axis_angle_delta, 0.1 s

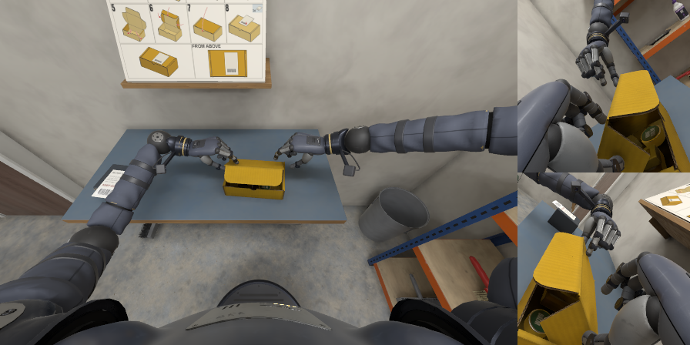R 514 -87 996, 15 46 -87, 15 86 48, 31, tips 15 15 124, 15 79 125, 6 43 74, -10 40 66, -22 39 60. L 519 101 973, 0 -62 -78, 0 78 -62, 27, tips 15 -18 124, 15 -76 126, 6 -44 74, -10 -40 66, -22 -39 60. Base. Head 0 52. Camera 125 0 1433, 62 0 -79, 0 -100 0

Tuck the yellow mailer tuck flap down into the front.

right position: 0.0 0.2 0.7; rotation: -0.22 0.44 -0.87 4.6; gripper: 3.2; thumb: 0.0 0.0 0.0; index: 0.0 0.1 0.0; middle: 0.0 0.0 0.0; ring: 0.0 0.0 0.0; little: 0.0 0.0 0.0
left position: 0.0 0.0 0.0; gripper: 2.7; thumb: 0.0 -0.1 0.0; index: 0.0 0.0 -0.1; middle: 0.0 0.1 0.0; ring: 0.0 0.0 0.0; little: 0.0 0.0 0.0
base: 0.0 0.0 0.0
head: 0.1 0.0
